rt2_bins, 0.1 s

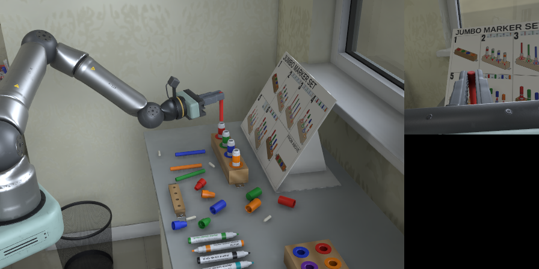R 698 -12 189, 97 -23 7, -23 -97 0, 10. Base. Camera -209 -1051 763, 56 69 -46, 77 -64 -2

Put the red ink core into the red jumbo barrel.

0 128 128 126 128 128 128 255 128 128 128
